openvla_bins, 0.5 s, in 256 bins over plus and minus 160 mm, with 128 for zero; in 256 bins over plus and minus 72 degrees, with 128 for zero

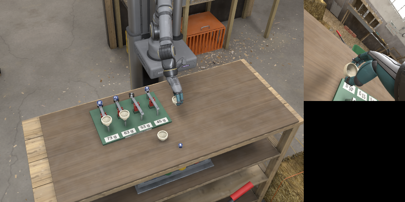R 114 -9 1432, 5 69 72, 26 69 -68, 38, tips 13 14 104, 20 65 105, 5 66 105. Base. Camera 1160, -1 -70 -72

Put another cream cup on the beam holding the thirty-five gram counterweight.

83 135 143 128 129 127 74 128 128 128 128 128 128 128 128 128 128 128 128
